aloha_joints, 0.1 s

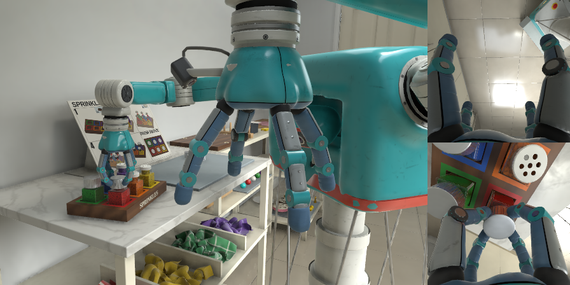R joints 77 42 -66 81 83 -91 -74, 532 -181 92, 0 0 -100, -62 79 0, 35, tips 0 -23 122, 24 0 123, 0 25 122, -25 0 123. L joints 58 79 -29 113 -80 111 -41, 393 371 238, 0 0 -100, 0 -100 0, 126, tips 0 73 123, 73 0 123, 0 -73 123, -73 0 123. Torso joints 404. Base. Camera 515 646 335, -27 -95 -18, -96 27 1
[1.017, 1.376, -0.507, 1.977, -1.395, 1.941, -0.714, 1.00, 0.000, 0.073, 0.123, 0.073, 0.000, 0.123, 0.000, -0.073, 0.123, -0.073, 0.000, 0.123, 1.342, 0.729, -1.146, 1.419, 1.453, -1.592, -1.297, 0.28, 0.000, -0.023, 0.122, 0.024, 0.000, 0.123, 0.000, 0.025, 0.122, -0.025, 0.000, 0.123, 0.404, 0.000, 0.000, 0.000]

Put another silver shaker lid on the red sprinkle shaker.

[1.018, 1.375, -0.508, 1.976, -1.396, 1.941, -0.714, 1.00, 0.000, 0.073, 0.123, 0.073, 0.000, 0.123, 0.000, -0.073, 0.123, -0.073, 0.000, 0.123, 1.337, 0.724, -1.137, 1.413, 1.446, -1.599, -1.131, 0.16, 0.000, -0.007, 0.114, -0.001, 0.001, 0.110, 0.000, 0.002, 0.111, 0.000, 0.001, 0.110, 0.404, 0.000, 0.000, 0.000]
